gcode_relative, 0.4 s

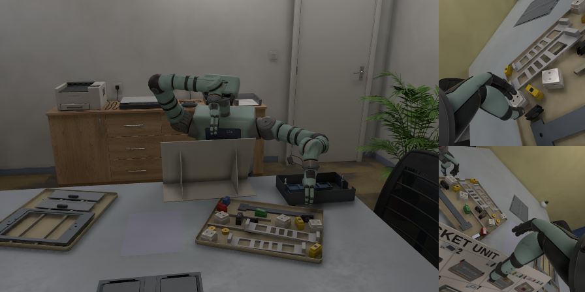R 487 4 310, 0 0 -100, 100 0 0, 81, tips 13 -10 103, 18 89 104, 3 90 105. L 704 387 104, 0 0 -100, -100 -4 0, 27, tips 13 -20 105, 18 -60 106, 3 -59 105. Base. Camera 2015 209 742, -94 -12 -31, -12 99 0

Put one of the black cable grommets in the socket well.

T2 G91 G1 X-1.2 Y2.1 Z-10.8 A0.0 B0.0 C0.0 S9.8
T2 M100 (thumb) 0.5 -5.6 -1.4
T2 M100 (index) 0.0 6.7 -0.9
T2 M100 (middle) 0.0 2.4 -0.4
